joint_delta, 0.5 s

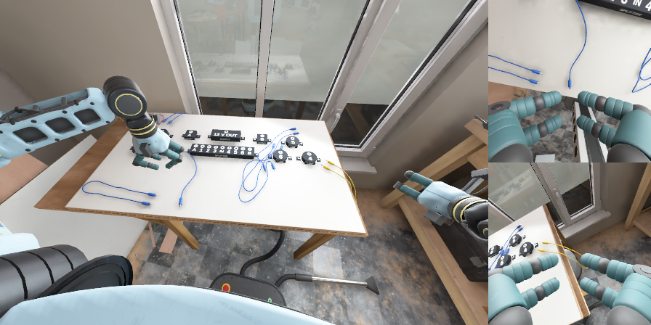R joints 113 113 -121 135 -131 44 -30, 460 -395 189, 78 0 -62, -24 -92 -30, 25, tips 19 -21 109, 19 21 109, -19 21 109, -19 -21 109. L joints 114 80 -109 123 96 -92 151, 383 318 196, -1 0 -100, 32 -95 0, 18, tips 19 17 109, 19 -17 109, -19 -17 109, -19 17 109. Torso joints 694. Base. Head 12 50. Camera 127 15 589, 62 13 -77, 21 -98 0

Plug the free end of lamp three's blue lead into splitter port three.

R500500498500497498501499t500500500i500500499m500500499r500500499 L334468408470345709519496t500499500i500502500m500502500r500499500 T501
